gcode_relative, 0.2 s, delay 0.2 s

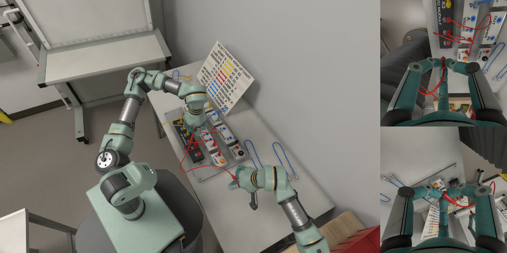R 400 -106 223, -2 41 -91, -36 85 39, 10, tips 0 -12 131, 14 7 130, -10 6 131. L 415 179 251, -1 0 -100, 97 23 -1, 7, tips 0 11 146, 10 -6 145, -10 -6 145. Base. Camera 60 -215 1044, 37 44 -82, 77 -64 0

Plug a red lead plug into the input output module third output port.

T1 G91 G1 X0.4 Y0.2 Z-0.1 A0.0 B0.0 C0.0 S0.0
T2 G91 G1 X0.4 Y0.3 Z-0.2 A0.0 B0.0 C0.0 S0.0
M100 (base) 1.3 1.7 -0.8
